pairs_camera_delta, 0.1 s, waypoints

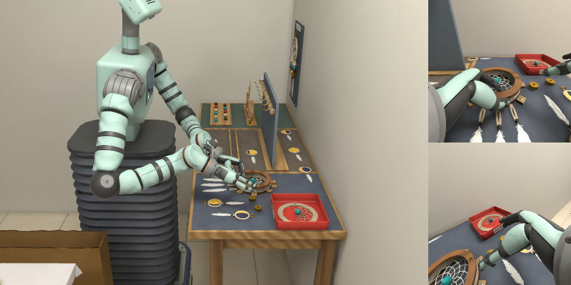R 103 132 1388, 70 33 64, 53 36 -77, 81, tips 13 -11 103, 20 89 104, 5 89 105. L 88 140 1515, 23 91 -35, -96 16 -22, 5, tips 13 -27 104, 13 -52 105, 5 -37 54. Base. Camera 798, 0 -91 -42

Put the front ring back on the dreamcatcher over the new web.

R: position x=+0 y=+0 z=-1 rotation rx=-0.1 ry=+0.5 rz=+0.0 thumb thumb_x=+1 thumb_y=+0 thumb_z=+1 index index_x=+0 index_y=+0 index_z=+1 middle middle_x=+0 middle_y=+0 middle_z=+0 | L: position x=+0 y=-1 z=-1 rotation rx=+0.0 ry=+0.3 rz=+0.1 grip=-5 thumb thumb_x=+0 thumb_y=-6 thumb_z=-1 index index_x=+1 index_y=+6 index_z=-2 middle middle_x=+0 middle_y=+0 middle_z=+0 | base forward=+0 left=+0 turn_left=+0.0
